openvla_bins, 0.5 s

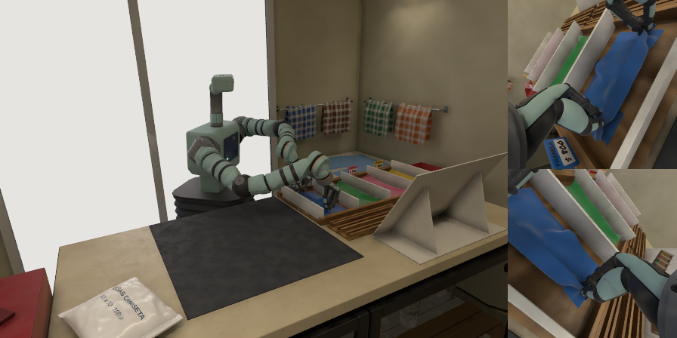R 293 144 1328, -10 97 24, 90 -2 44, 0, tips 12 29 105, 18 39 104, 3 36 104. L 211 100 1483, -13 95 29, -98 -9 -16, 0, tips 13 -28 104, 18 -38 104, 3 -36 105. Base. Camera 589, -5 -95 -31

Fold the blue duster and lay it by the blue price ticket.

126 131 128 126 128 129 2 128 128 128 128 128 128 128 128 128 126 131 128 126 126 129 0 128 128 128 128 128 128 128 128 128 128 128 128
